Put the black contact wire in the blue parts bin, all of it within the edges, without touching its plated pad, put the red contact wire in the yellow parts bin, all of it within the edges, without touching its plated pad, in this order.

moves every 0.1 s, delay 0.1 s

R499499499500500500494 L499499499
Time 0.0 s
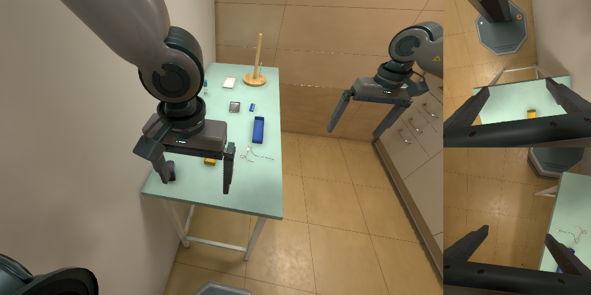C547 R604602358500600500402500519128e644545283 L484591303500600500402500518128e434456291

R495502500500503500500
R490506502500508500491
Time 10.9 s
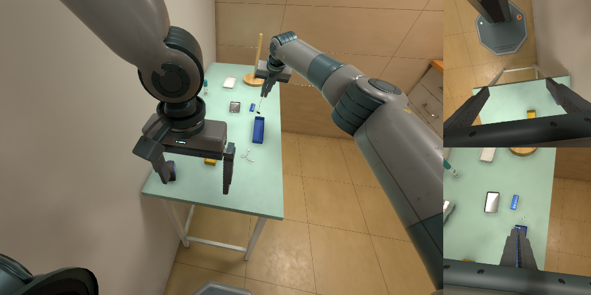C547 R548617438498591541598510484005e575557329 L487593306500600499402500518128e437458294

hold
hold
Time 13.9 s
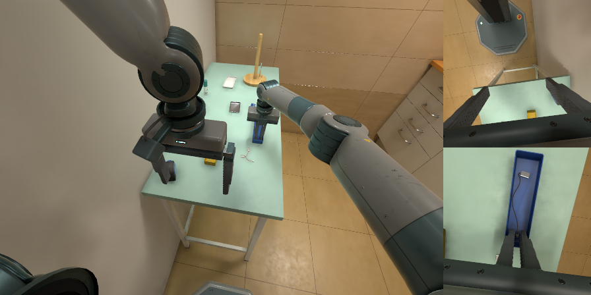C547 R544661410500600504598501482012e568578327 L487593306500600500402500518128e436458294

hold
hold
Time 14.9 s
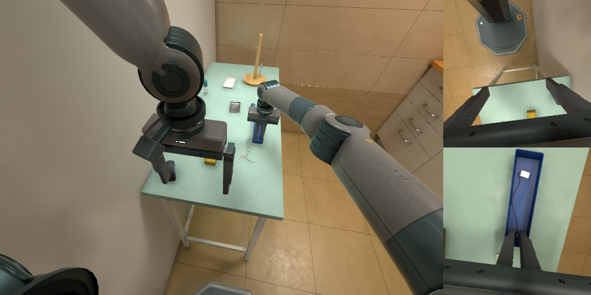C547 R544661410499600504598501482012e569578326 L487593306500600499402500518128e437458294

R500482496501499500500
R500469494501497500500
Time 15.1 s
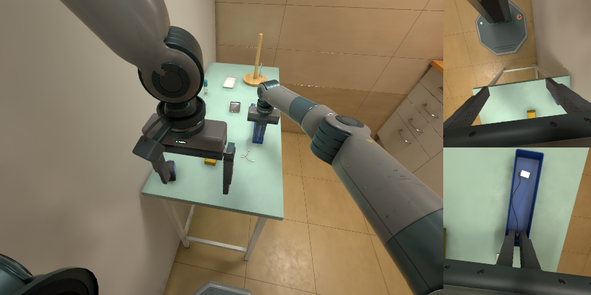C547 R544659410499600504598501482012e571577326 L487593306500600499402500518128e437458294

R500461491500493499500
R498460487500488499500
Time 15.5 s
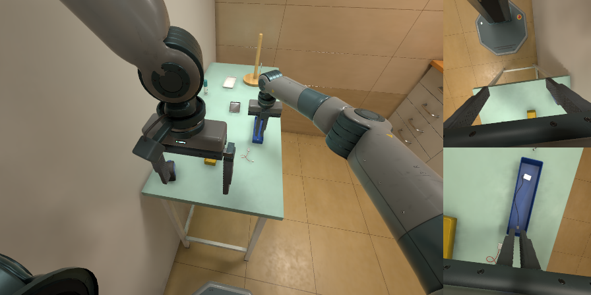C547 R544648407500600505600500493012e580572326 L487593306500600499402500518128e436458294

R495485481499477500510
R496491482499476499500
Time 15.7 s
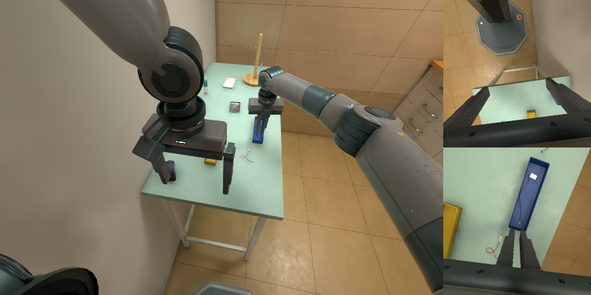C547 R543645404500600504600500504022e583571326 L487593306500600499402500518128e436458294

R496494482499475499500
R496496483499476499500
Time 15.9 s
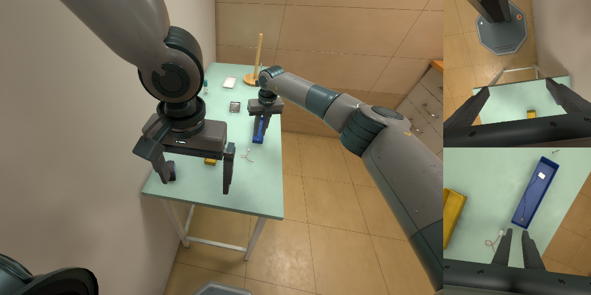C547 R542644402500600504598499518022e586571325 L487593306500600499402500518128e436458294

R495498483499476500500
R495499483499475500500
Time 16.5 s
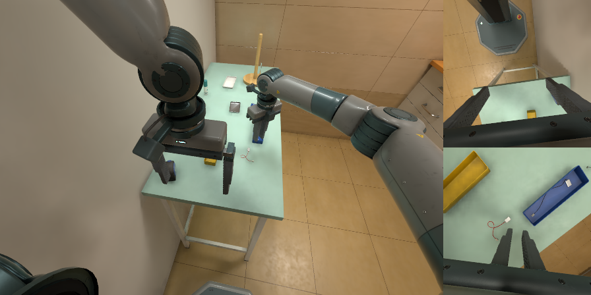C547 R540644394500600503583499555022e591571324 L487593306500600499402500518128e436458294

R496500483499475500500
R496500483499475500500
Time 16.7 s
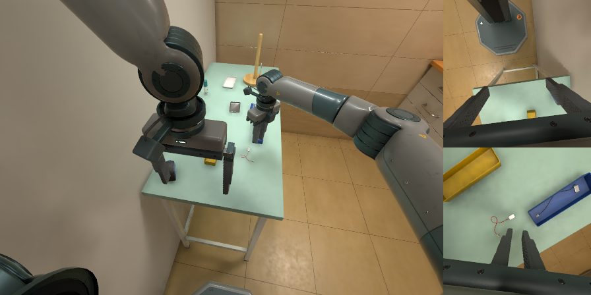C547 R539644391500600502573499569022e592571323 L487593306500600499402500518128e436458294

R495501483499475500500
R495501483499476500500
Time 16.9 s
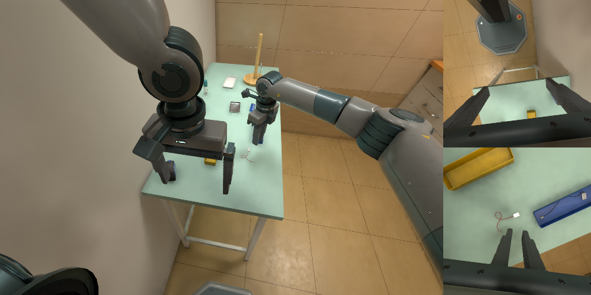C547 R539645389500600502563499578022e594571323 L487593306500600499402500518128e437458294

R495502483499476500500
R495503483499476500500
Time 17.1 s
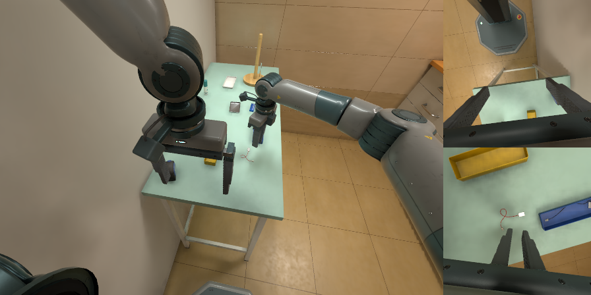C547 R538645387499600501555499584022e595571323 L487593306500600499402500518128e436458294

R495504483499475500500
R495505483500475500500
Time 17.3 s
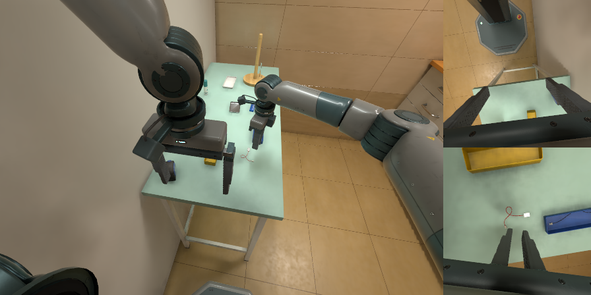C547 R537646384499600501543499590022e596571322 L487593306500600499402500518128e436458294

R496507483500475500500
R496513483499476500500
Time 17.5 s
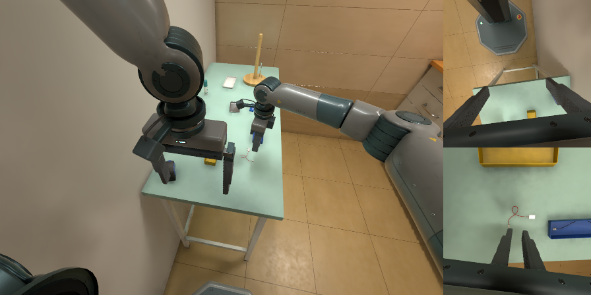C547 R536647382499600501530499595022e597572322 L487593306500600499402500518128e436458294

R496519484499478500500
R496522487499482500500
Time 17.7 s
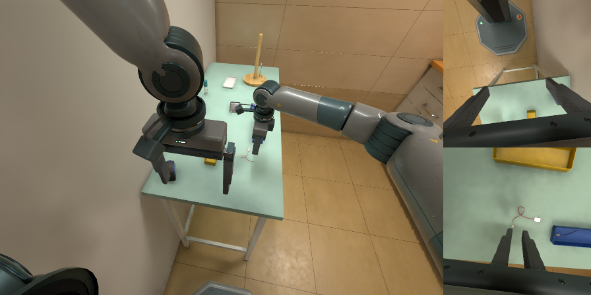C547 R536649379499600500518500598022e598573321 L487593306500600500402500518128e436458294

R497521490500487500500
R498514493
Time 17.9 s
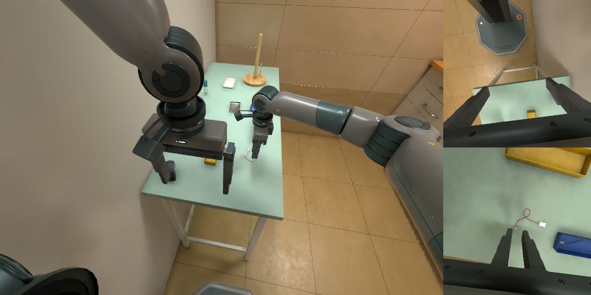C547 R535653378499600500509500600022e598575321 L487593306500600499402500518128e436458294

hold
hold
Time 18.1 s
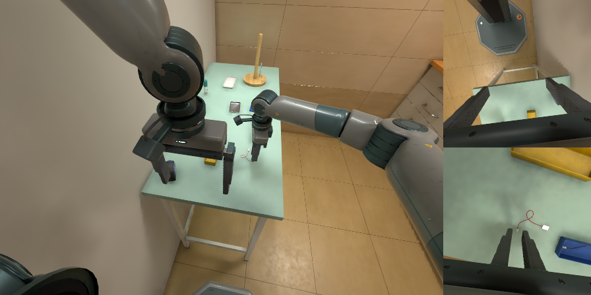C547 R535655377499600500507500600022e598576320 L487593306500600499402500518128e436458294

R500500499500499500500
hold
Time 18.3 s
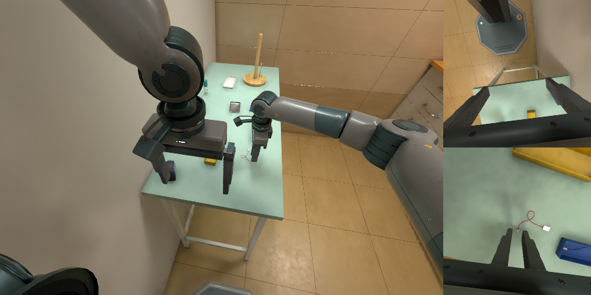C547 R535655377499600500506500600022e598576320 L487593306500600499402500518128e436458294

hold
hold
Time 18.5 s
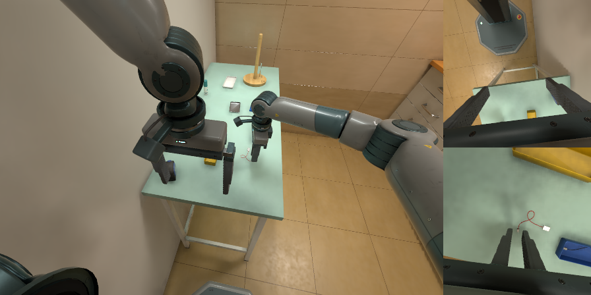C547 R535655377499600500506500600022e598576321 L487593306500600500402500518128e436458294

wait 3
R499499500
hold
hold
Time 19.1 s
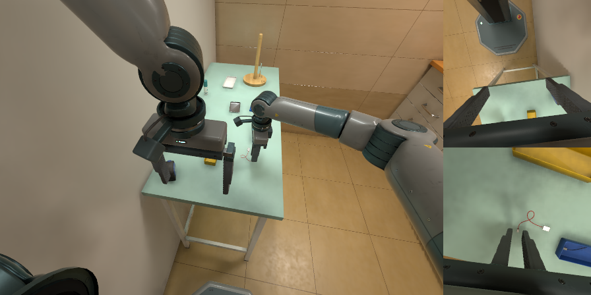C547 R535655377499600500506500600022e598576321 L487593306500600500402500518128e436458294

hold
hold
R500506499
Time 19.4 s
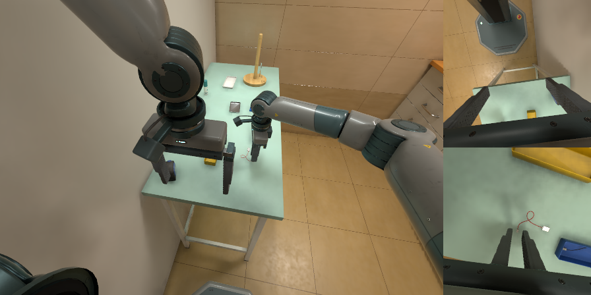C547 R535655377499600500506500600022e598576321 L487593306500600500402500518128e437458294

R500513500500501499500
R500518499
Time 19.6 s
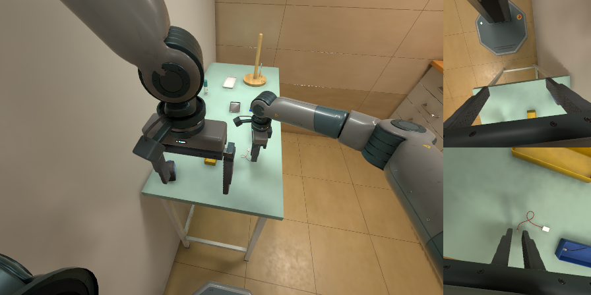C547 R535657377500600500506500600022e597577321 L487593306500600500402500518128e436458294

R500518500
R501512499
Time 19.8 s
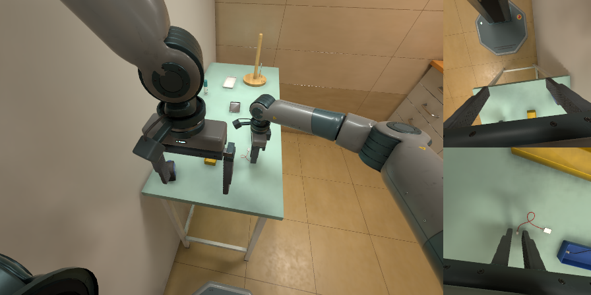C547 R533658374500600500507500600022e594576317 L484591303500600500402500518128e434456291

hold
R500502499
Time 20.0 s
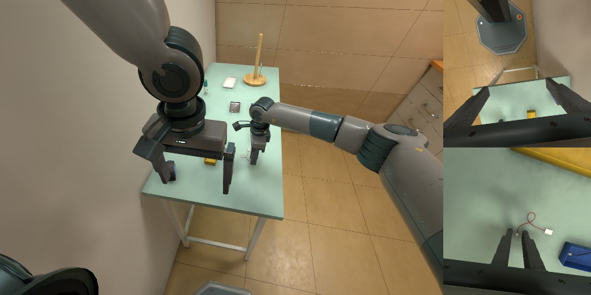C547 R535662378500600500507500600022e596579320 L487593306500600499402500518128e437458294

hold
R500500499500500500478
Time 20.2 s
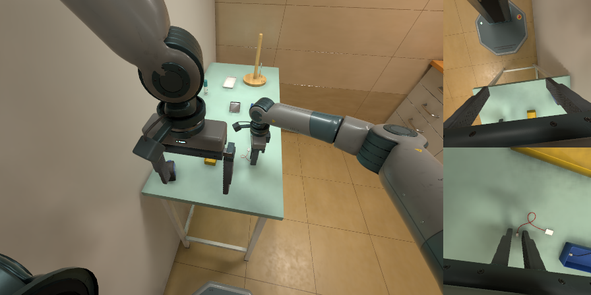C547 R535662378500600500507500600022e596579320 L487593306500600500402500518128e436458294

hold
hold
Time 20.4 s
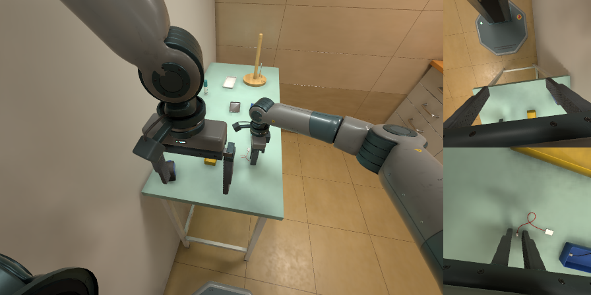C547 R535662378500600500507500600005e596580320 L487593306500600500402500518128e436458294

hold
hold
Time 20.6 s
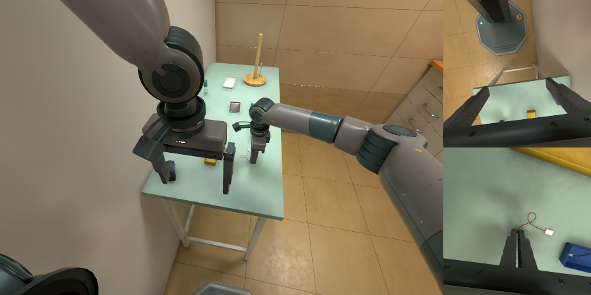C547 R535662378500600500507500600005e596580320 L487593306500600500402500518128e437458294

hold
R500492499
R499483499
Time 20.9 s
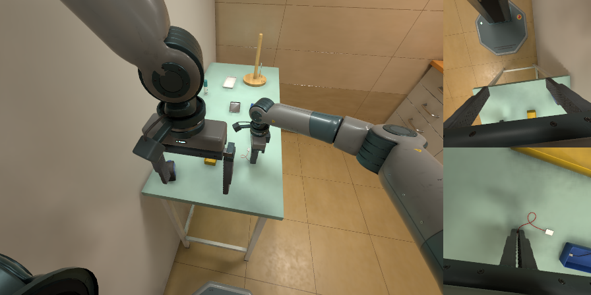C547 R535662378500600500507500600005e596579320 L487593306500600500402500518128e436458294

R499469501501504501500
R498459502501509501500
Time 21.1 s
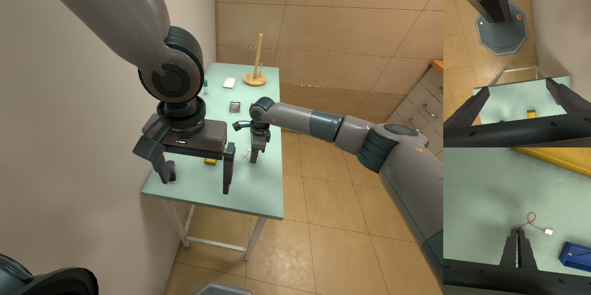C547 R535659378500600500507500600005e597577321 L487593306500600499402500518128e436458294

R497453505500515500500
R496451506500519500500
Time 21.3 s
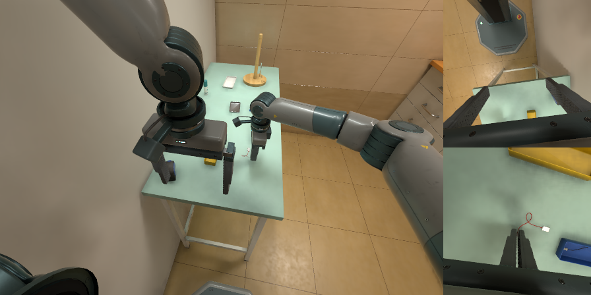C547 R535653378500600501512499599005e598574321 L487593306500600499402500518128e437458294

R495451507499522500500
R495452508500523500500
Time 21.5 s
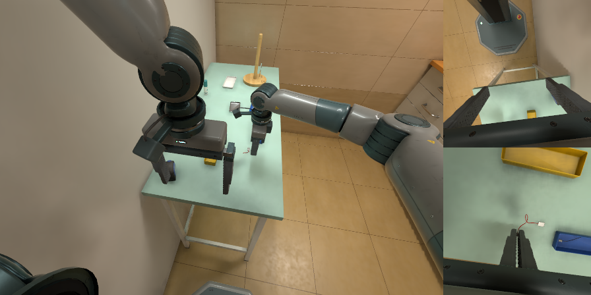C547 R532641376500600500526500597005e594568319 L484591303500600499402500518128e434456291

R495452508500524500500
R495454508500524500500
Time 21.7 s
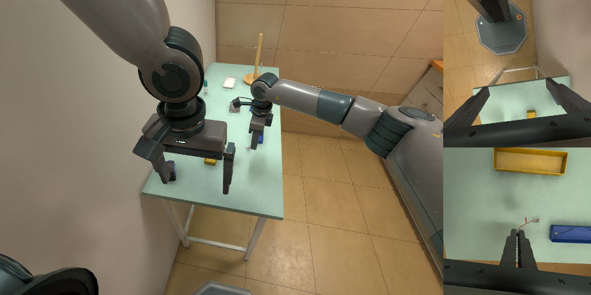C547 R533638381500600500535500594005e596566323 L487593306500600499402500518128e437458294

R493456509500524500500
R491461509500523500500
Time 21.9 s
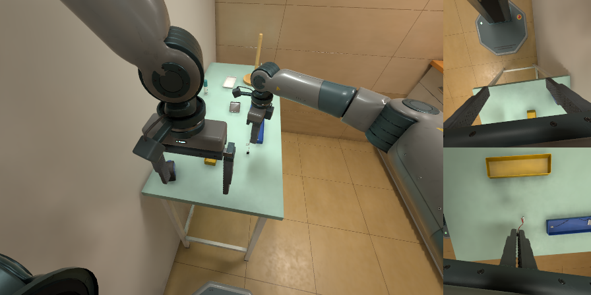C547 R532631382500600500547500588005e594562324 L487593306500600499402500518128e437458294

R488466510501523500500
R485472511501523500500
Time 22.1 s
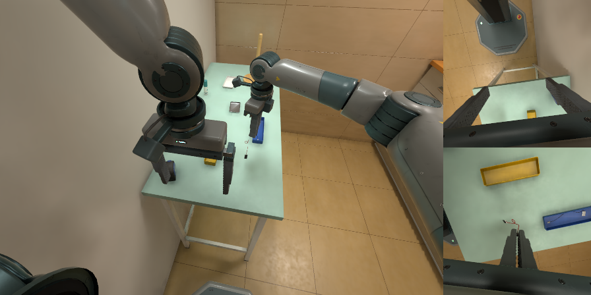C547 R529623381500600500558500581005e590557321 L484591303500600500402500518128e434456291

R482477512502523500500
R480482513502524501500
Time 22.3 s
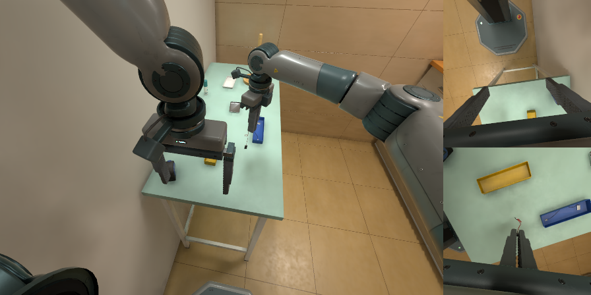C547 R529620386500600501568500574005e589557326 L487593306500600500402500518128e437458294

R478486514503524501500
R476490515503524501500
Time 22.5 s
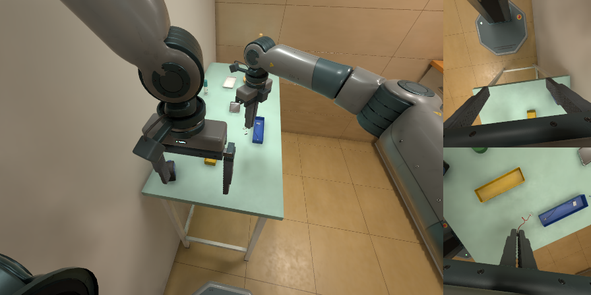C547 R525618388499600502577499564005e585556327 L487593306500600500402500518128e437458294

R474494516503523502500
R473497516503523502500
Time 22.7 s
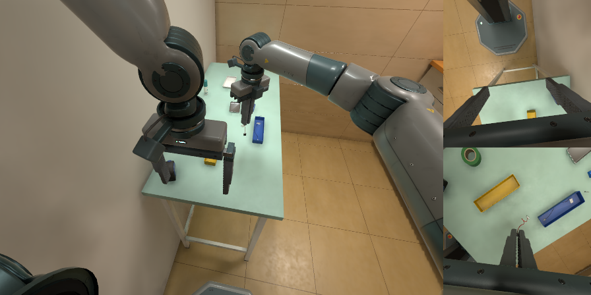C547 R522616391499600503585499553005e581555328 L487593306500600500402500518128e437458294

R472499516503523502500
R471499517503524502500
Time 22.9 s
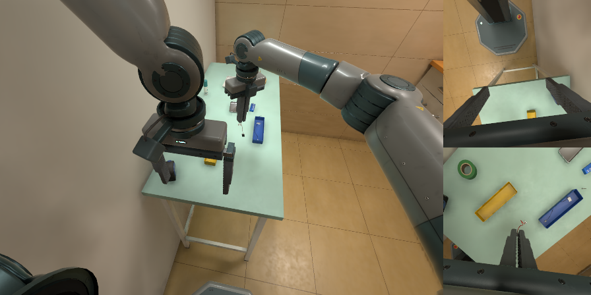C547 R517616393498600504591500542005e576555329 L487593306500600500402500518128e437458294

R471499517503524502500
R471499517503524503500
